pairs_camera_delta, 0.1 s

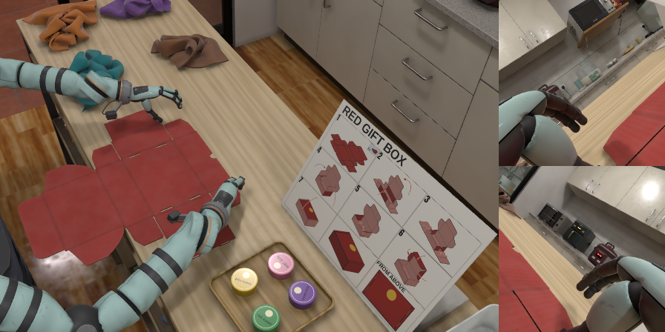R -46 75 1311, 13 17 98, 48 -87 9, 53, tips 15 6 105, 18 72 105, 4 72 105. L -218 -148 1516, 56 58 59, -80 56 21, 55, tips 12 -4 105, 18 -72 105, 4 -72 105. Base. Camera 1897, 0 -68 -74

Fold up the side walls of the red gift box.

R: position x=+1 y=+0 z=+2 rotation rx=+0.1 ry=-0.1 rz=+0.2 grip=+4 thumb thumb_x=+1 thumb_y=-4 thumb_z=+0 index index_x=+0 index_y=+0 index_z=+1 middle middle_x=+0 middle_y=+0 middle_z=+0 | L: position x=+2 y=+1 z=+2 rotation rx=-0.1 ry=+0.1 rz=-0.1 grip=+6 thumb thumb_x=+1 thumb_y=+6 thumb_z=-1 middle middle_x=+0 middle_y=+0 middle_z=+0 | base forward=-19 left=+2 turn_left=+0.0
